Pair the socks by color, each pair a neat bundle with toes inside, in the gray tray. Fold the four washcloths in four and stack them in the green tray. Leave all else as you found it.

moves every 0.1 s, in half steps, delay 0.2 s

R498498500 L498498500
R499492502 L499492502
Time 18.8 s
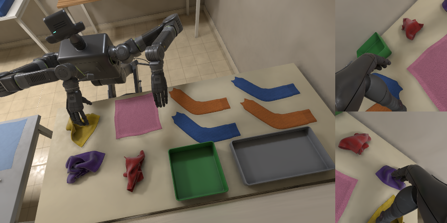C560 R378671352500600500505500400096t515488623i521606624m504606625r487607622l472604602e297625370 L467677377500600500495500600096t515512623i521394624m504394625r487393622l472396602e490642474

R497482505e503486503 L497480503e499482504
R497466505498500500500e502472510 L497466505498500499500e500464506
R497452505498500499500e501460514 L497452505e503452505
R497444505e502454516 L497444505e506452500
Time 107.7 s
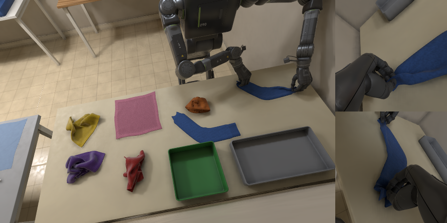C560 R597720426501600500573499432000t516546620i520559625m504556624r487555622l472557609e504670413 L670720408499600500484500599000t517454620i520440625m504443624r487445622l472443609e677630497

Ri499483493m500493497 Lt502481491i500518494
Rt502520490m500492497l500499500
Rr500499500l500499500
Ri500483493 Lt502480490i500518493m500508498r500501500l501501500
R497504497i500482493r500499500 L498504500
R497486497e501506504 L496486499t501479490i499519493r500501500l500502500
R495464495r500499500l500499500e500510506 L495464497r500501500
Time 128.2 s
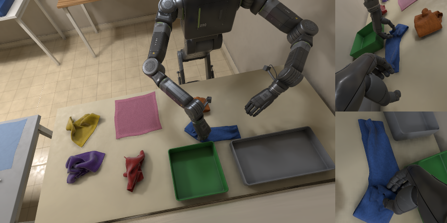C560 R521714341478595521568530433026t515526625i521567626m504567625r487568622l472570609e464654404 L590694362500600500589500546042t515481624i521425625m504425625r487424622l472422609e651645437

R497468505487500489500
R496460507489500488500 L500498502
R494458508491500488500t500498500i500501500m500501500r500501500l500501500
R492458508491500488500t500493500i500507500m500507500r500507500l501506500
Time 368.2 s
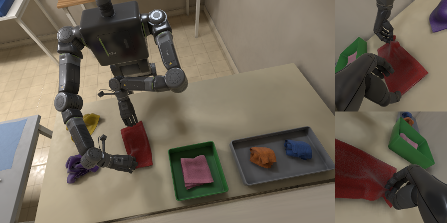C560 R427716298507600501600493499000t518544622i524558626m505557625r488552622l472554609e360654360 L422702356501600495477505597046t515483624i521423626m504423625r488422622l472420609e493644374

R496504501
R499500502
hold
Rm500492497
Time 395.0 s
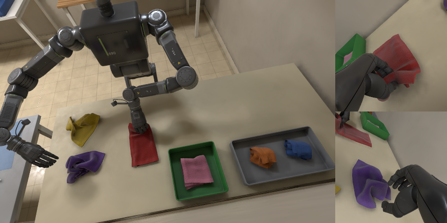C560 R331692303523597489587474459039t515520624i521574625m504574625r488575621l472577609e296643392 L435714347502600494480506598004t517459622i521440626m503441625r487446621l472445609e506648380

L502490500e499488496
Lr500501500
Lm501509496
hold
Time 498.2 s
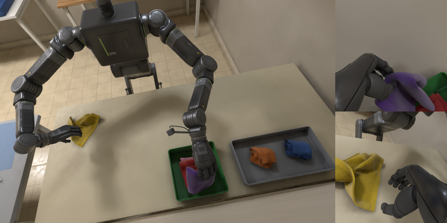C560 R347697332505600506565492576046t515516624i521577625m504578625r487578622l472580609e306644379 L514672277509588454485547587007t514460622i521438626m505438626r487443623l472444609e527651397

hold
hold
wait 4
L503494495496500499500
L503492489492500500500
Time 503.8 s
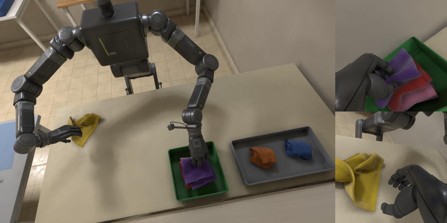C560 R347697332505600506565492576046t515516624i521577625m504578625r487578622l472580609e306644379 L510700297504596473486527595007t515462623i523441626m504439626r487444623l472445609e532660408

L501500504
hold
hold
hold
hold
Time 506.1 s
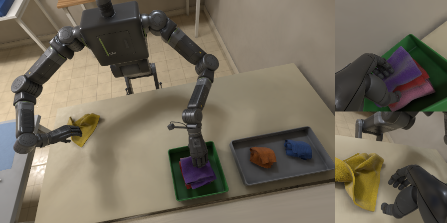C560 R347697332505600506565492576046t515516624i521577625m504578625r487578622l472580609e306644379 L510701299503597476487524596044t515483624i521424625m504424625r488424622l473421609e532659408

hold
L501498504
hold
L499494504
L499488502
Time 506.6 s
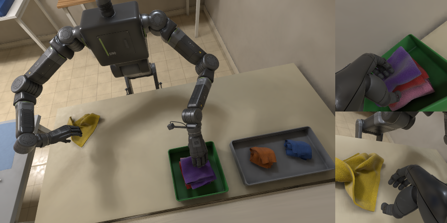C560 R347697332505600506565492576046t515516624i521577625m504578625r487578622l472580609e306644379 L510701299503597476487524596044t515483624i521424625m504424625r488424622l473421609e533659408

L499480502
L501472504
L501464504
L501458504e509478496
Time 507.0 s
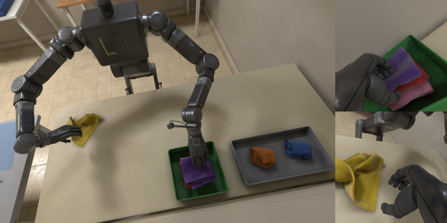C560 R347697332505600506565492576046t515516624i521577625m504578625r487578622l472580609e306644379 L509700299503597476487524596044t515483624i521424625m504424625r488424622l473421609e533659408

L499454504
L496452507
L489448513502498500500
L484442518502496500500
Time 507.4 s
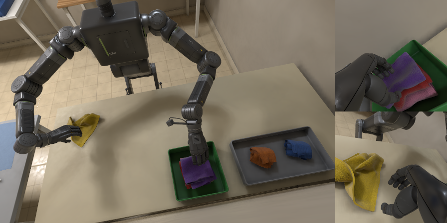C560 R347697332505600506565492576046t515516624i521577625m504578625r487578622l472580609e306644379 L509692300503597476487525596044t515483624i521424625m504424625r488424622l473421609e535655408

L480438519500496500500
L478438520
L480448519500498500500
L485458516
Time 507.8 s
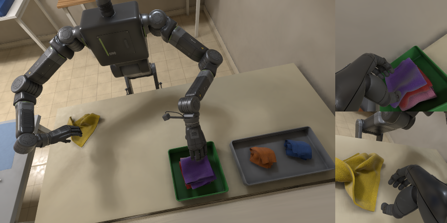C560 R347697332505600506565492576046t515516624i521577625m504578625r487578622l472580609e306644379 L506681302504597476485524596044t515483624i521424625m504424625r488424622l473421609e536652408

L492476510
L497490505
hold
hold
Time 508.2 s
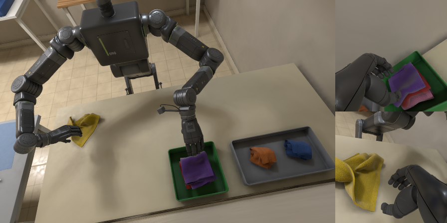C560 R347697332505600506565492576046t515516624i521577625m504578625r487578622l472580609e306644379 L503673305504597476484524596044t515483624i521424625m504424625r488424622l473421609e537650407

R498508507498494500500t500499500i500501500r500501500l500501500
R494522510498490500500
R493534512498486500500e503504497
R493538512500482500500
R492540510500480500500
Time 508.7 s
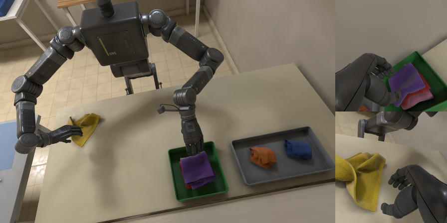C560 R347699333504600506562493578047t515516624i521578625m504578625r487579622l472581609e306644379 L503673305504597476484524596044t515483624i521424625m504424625r488424622l473421609e537650407

R494540510500482500500
R498538507498488500500
R499536504
R499534502
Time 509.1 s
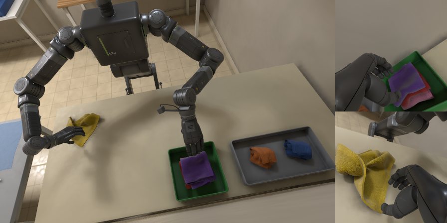C560 R345707335504600506552493585047t515515624i521578625m504578625r487579622l472581609e308646378 L503673305504597476484524596044t515483624i521424625m504424625r488424622l473421609e537650407

R500530502
R502526501
R500520502
R500510502
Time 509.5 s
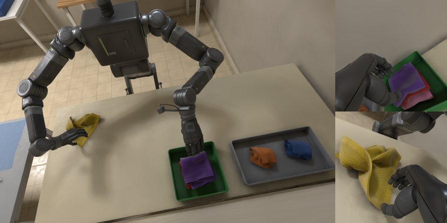C560 R345715335503600506550494586047t515515624i521578625m504578625r487579622l472581609e310649378 L503673305504597476484524596044t515483624i521424625m504424625r488424622l473421609e537650407

hold
hold
hold
R499500502
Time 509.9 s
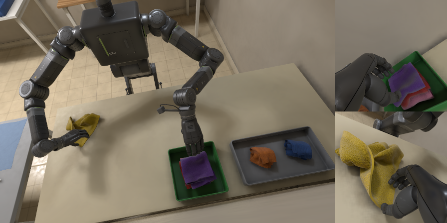C560 R345718335503600505550494586047t515515624i521578625m504578625r487579622l472581609e311651378 L503673305504597476484524596044t515483624i521424625m504424625r488424622l473421609e537650407

R500502502
R500504502
R500504502
R500504502
R500506502
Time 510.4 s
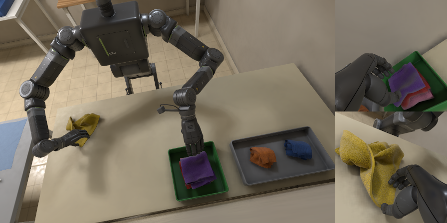C560 R345718335503600505550494586047t515515624i521578625m504578625r487579622l472581609e311651378 L503673305504597476484524596044t515483624i521424625m504424625r488424622l473421609e537650407

R500506502
hold
Rt501504500i500498500m500499500r500495500l500495500
R501504506t501515498i500493499m500496499r500494500l500494500
R502504508501500498500t502526494i500487498m500493498
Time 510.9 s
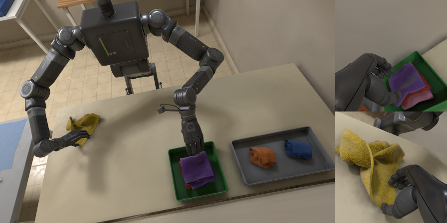C560 R345719335503600505550494586047t515516624i521578625m504578625r487579622l472581609e311651378 L503673305504597476484524596044t515483624i521424625m504424625r488424622l473421609e537650407

R502504508t503531491i500484497m500491498r500496500l501496500
R502500508t502523492i500486497m500490498r500495500l501495500
R503498505t501511497m500492499r500493500l500494500
R504500507t500507498i499491498m500493499r500493500l500493500
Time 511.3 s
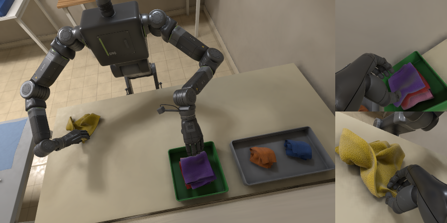C560 R345720336504600505550493586007t517544618i521563623m504569623r487572622l472573609e311652378 L503673305504597476484524596044t515483624i521424625m504424625r488424622l473421609e536650407

R504504507502500500500t500504500i499493499m500496500r500494500l500494500
R504504507t500508498i500490498m501495500r500495500l500495500
Rt500507498
R504504507t501512495i500487496m500493499r500497500l500497500
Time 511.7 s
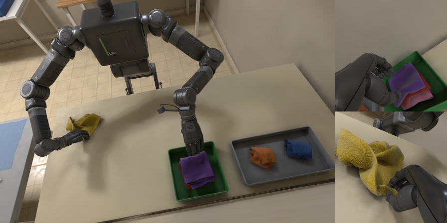C560 R346720337504600506550493586003t517545619i520562624m504564623r487563622l472565609e311652379 L503673305504597476484524596044t515483624i521424625m504424625r488424622l473421609e537650407

R502504508
R502504510t501515494i499486496m500493498r500498500l500498500
R502504508t501516493i499485495m501493497r500498500l500498500
R502504508i499484495r500498500l500498500
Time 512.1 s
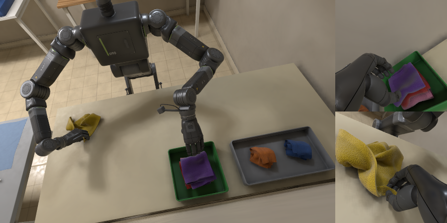C560 R347720337504600506550492586002t518545619i521562624m504561624r487560622l472562609e310652379 L503673305504597476484524596044t515483624i521424625m504424625r488424622l473421609e536650407

R502504508t501517492m500492497r500498500l500498500
R502504510502500500500i499483494r500498500
R502504510t501518492m500491497l500498500
hold
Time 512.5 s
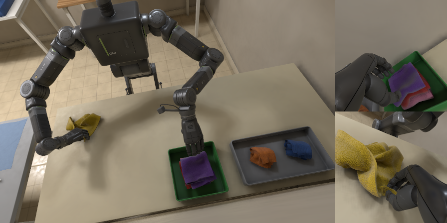C560 R347720338504600506551492586002t517545620i521561625m504561624r487557622l472559609e310652379 L503673305504597476484524596044t515483624i521424625m504424625r488424622l473421609e536650407

R501504506i500483494r500499500
Rt501519491i500482494m501491497
Rr500499500l500499500
Ri499482493m501490496r500499500
Rt501520490i498481493r500498500l500498500
Rm500490496
hold
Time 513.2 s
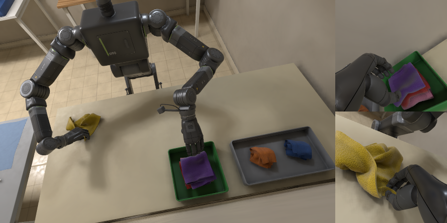C560 R348720339505600507551491586001t518544621i522561626m505560625r487555622l472557609e310652380 L503673305504597476484524596044t515483624i521424625m504424625r488424622l473421609e536650407

Rt501521490
R500504502
R501494504
R501484506m501490496r500499500
R502470508t502521489i500480492
R504460507l501499500
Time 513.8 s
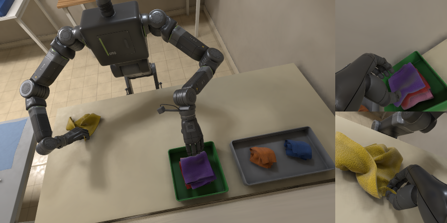C560 R348719339504600507551491586001t517545621i520562626m504560626r487554622l472556609e309652380 L503673305504597476484524596044t515483624i521424625m504424625r488424622l473421609e536650407

R504454509t502522489m500489495
R504456509
R502462508i499479492
R501472504
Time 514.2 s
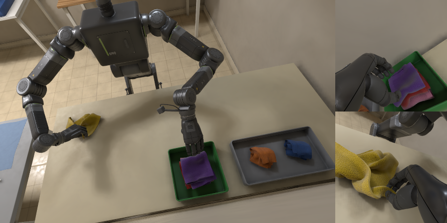C560 R348711341504600507550492586001t518545621i521562626m504559626r487553622l473555609e307649381 L503673305504597476484524596044t515483624i521424625m504424625r488424622l473421609e537650407

R501484504
Rr500499500
hold
R500498502
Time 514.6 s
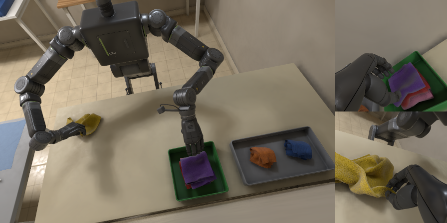C560 R348707341504600507550492586001t518544621i521561626m503559626r487553622l473555609e305648382 L503673305504597476484524596044t515483624i521424625m504424625r488424622l473421609e537650407

Rl500499500
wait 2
R504486501500506500500 L498496507500500502500
R508472500500512500500 L493492512499500504500
R510458500500520500500 L490488519498500507500
R510452500500524500500 L487488522498502507500
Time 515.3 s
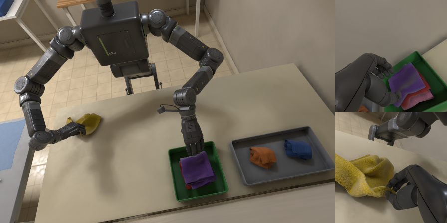C560 R349706341504600507551491585001t518544621i521561626m503559626r487552622l473554609e305647382 L503673305504597476484524596044t515483624i521424625m504424625r488424622l473421609e537650407

R513446501501526498500 L487488524500502508500
R515442501501528498500 L485488524498502509500
R516440498501530498500e481474513 L483486525499502511500
R516440498500530500500 L483486525498502509500
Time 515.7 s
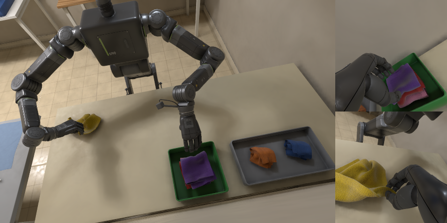C560 R351697341506600507564491576001t518544621i522561626m503559626r487552622l473554609e302645384 L500671309499597475484524596044t515483624i521424625m504424625r488424622l473421609e538650409

R516442498500528500500 L483488525500502508500
R518446498501526498500 L483490525498502509500e510492514
R517448496501530496500 L485490522498502509500
R517452496501536496500 L486490520498502509500
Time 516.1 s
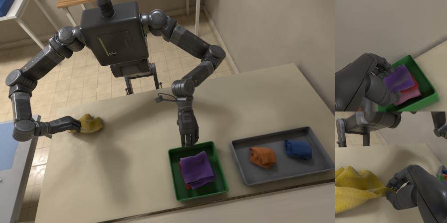C560 R354686340508600506578490562001t517544621i522561626m503559626r487552622l473554609e299640386 L497669314493596474484524596044t515483624i521424625m504424625r488424622l473421609e540650412

R517456496501538496500t502523489 L486492518498502509500
R517456494501538496500m501488495 L486492518498502509500
R518456491501536496500i498479492 L485492516500502508500
R520456489501534496500t503523488 L485494516500502508500
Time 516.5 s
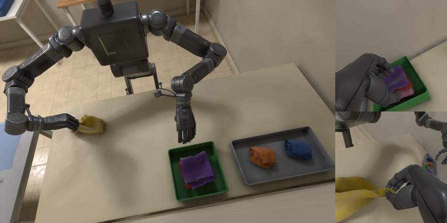C560 R358676339511599505590488542001t516544621i522561626m503560626r487552622l473554609e296637389 L493667317487595473483524596044t515483624i521424625m504424625r488424622l473421609e542649415

R521458486501534496500r500499500 L487492516498502509500
R521458486499534496500t504524488m501487494l500499500 L487494516498502509500
R523458486499532496500 L485492516500502508500
R523460486499532496500 L483494516500504506500
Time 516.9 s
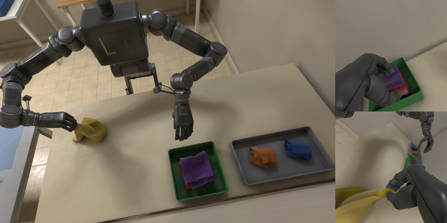C560 R362668336515599503597485519001t515544622i520560626m503561627r487552622l473554609e293635392 L490666320481594473483524596044t515483624i521424625m504424625r488424622l473421609e542649417

R523460486500534494500i500479491m501486494 L483494516498502507500
R523458486500536494500 L485496516498502509500
R525458485500536494500 L484494518498502509500
R527458485499536496500 L484494518498502509500
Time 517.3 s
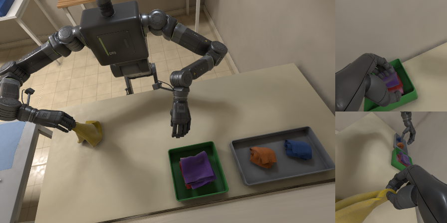C560 R367660333518598499598482496001t514544622i522560626m503561627r487551622l473553609e292632394 L487665323475593472484524596044t515483624i521424625m504424625r488424622l473421609e543650419

R530456486499536496500t502525487i495480492r500499500 L481494521498502509500
R530454486497534497500 L481492521499502511500
R531454484497534497500e500482494 L479494522499502511500
R533454484497534497500l500499500 L479494522499500511500
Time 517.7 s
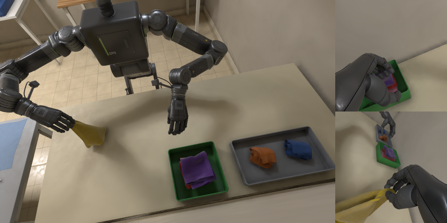C560 R372652329520598494594479472000t516544622i525559626m503558626r487551622l473553609e292630394 L483664327470591471483525596044t515483624i521424625m504424625r488424622l473421609e544650421

R535454483497536495500 L477494522498500509500
R535454483497536495500 L475492523498500509500
R535456483497536495500 L473496523499502511500
R535458483497536495500 L473496523499502511500
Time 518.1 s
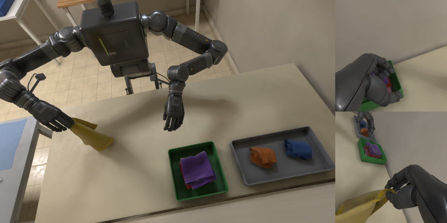C560 R378643326520597487584476451000t515544622i523559626m503558626r487550622l473552609e293627391 L478663331463588470482525595044t515483624i521424625m504424625r488424622l473421609e544651423

R535460483497538495500 L475496523499502511500
R535462483497540495500m502488494 L475494523499500511500
R533466485495538497500 L474494521499500513500
R533468485495536497500 L472496519499500513500
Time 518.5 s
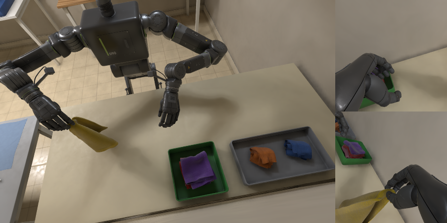C560 R385635321520596480568472432000t514545622i523558626m503558626r487550622l473552609e297624385 L472662335457585470481524595044t515483624i521424625m504424625r488424622l473421609e544653424

R533472485495534497500 L470498520499500513500
R535474485495532497500 L468496520499500513500
R535474485495532497500 L466496519499500513500e493512498
R533476485495534497500 L465496517499500513500
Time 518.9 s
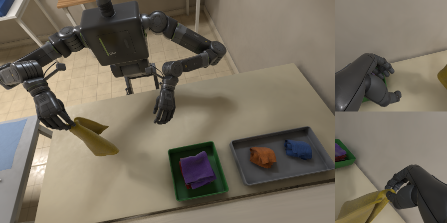C560 R392629318516595472548468418000t514545622i523558626m504559627r487550622l473552609e304621377 L467661339450581469479523595044t515483624i521424625m504424625r488424622l473421609e543655425

R532476486493532498500 L465496517499500513500
R528480489496528499500e548474468 L469498516501498512500
R522484490496524499500 L475496515500498510500
R517488494498520500500 L480496511500500506500
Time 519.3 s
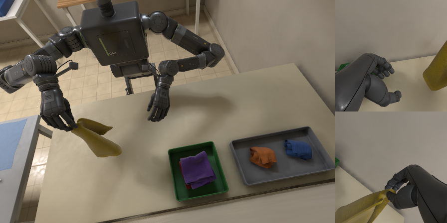C560 R399624314511593466528465411000t514545622i523558626m504559627r487550622l473552609e315618368 L460661342443576469477522595044t515483624i521424625m504424625r488424622l473421609e542658424

R510494498498510500500 L489498507
hold
hold
R497498503
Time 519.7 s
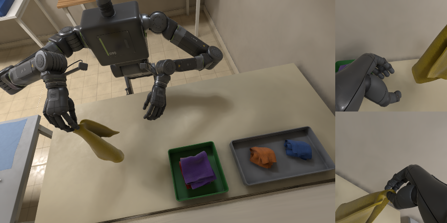C560 R402622312506593463516463408000t513545622i523557626m504559627r487550622l473552609e322614364 L456660344439573468475521595044t515483624i521424625m504424625r488424622l473421609e540661424

hold
hold
hold
hold
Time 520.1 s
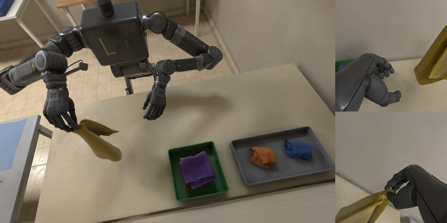C560 R402622312506593463516463409000t513545622i523557626m504560627r487550622l473552609e322614364 L455661344439573468475521595044t515483624i521424625m504424625r488424622l473421609e540661424

hold
hold
hold
hold
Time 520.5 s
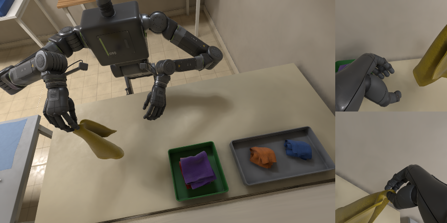C560 R402622312506593463516463409000t513545622i523557626m504559627r487550622l473552609e322614364 L456661344439573468475521595044t515483624i521424625m504424625r488424622l473421609e540661424

hold
hold
hold
hold
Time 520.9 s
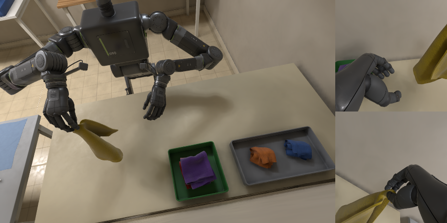C560 R402622312506593463516463409000t513545622i523557626m504559627r487550622l473552609e322614364 L456661344439573468475521595044t515483624i521424625m504424625r488424622l473421609e540661424

hold
hold
hold
hold
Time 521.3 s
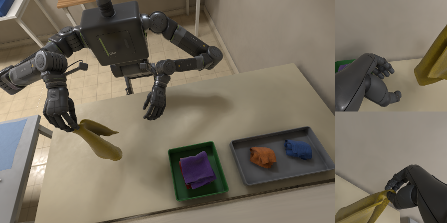C560 R402622312506593463516463409000t513545622i523557626m504560627r487550622l473552609e322614364 L456661344439573468475521595044t515483624i521424625m504424625r488424622l473421609e540661424

hold
hold
hold
hold
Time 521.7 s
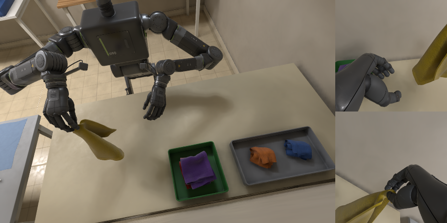C560 R402622312506593463516463409000t513545622i523557626m504559627r487550622l473552609e322614364 L456661344439573468475521595044t515483624i521424625m504424625r488424622l473421609e540661424

hold
hold
hold
hold
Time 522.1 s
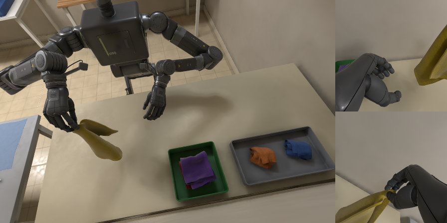C560 R402622312506593463516463409000t513545622i523557626m504559627r487550622l473552609e322614364 L456661344439573468475521595044t515483624i521424625m504424625r488424622l473421609e540661424

hold
hold
hold
hold
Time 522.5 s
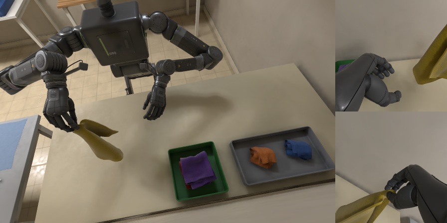C560 R402622312506593463516463409000t513545622i523557626m504559627r487550622l473552609e322614364 L456661344439573468475521595044t515483624i521424625m504424625r488424622l473421609e540661424

hold
hold
hold
hold
